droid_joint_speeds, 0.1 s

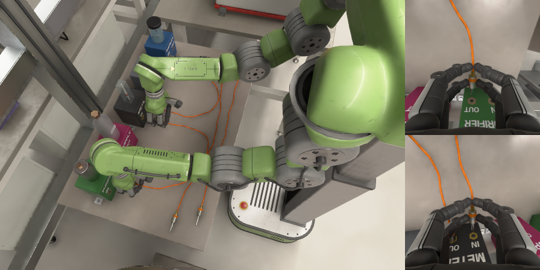R joints -25 12 31 61 145 124 74, 518 50 58, 0 16 -99, 0 99 16, 0, tips 19 -8 144, 18 6 144, -18 13 146, -18 -14 146. L joints 12 -3 51 55 134 129 31, 519 293 57, 0 0 -100, 0 100 0, 0, tips 18 9 144, 18 -7 144, -18 -13 146, -18 13 146. Torso joints 783. Base. Camera 181 453 962, 18 -39 -90, -95 -30 -6

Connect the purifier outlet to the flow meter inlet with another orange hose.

[0.02, 0.09, -0.04, -0.07, 0.03, -0.04, 0.00, 1.00, 0.000, 0.000, 0.000, 0.000, 0.000, 0.000, 0.000, 0.000, 0.000, 0.000, 0.000, 0.000, -0.03, 0.12, -0.09, -0.04, 0.01, -0.01, 0.21, 1.00, 0.000, 0.000, 0.000, 0.000, 0.000, 0.000, 0.000, 0.000, 0.000, 0.000, 0.000, 0.000, 0.000, 0.000, 0.000, 0.00]
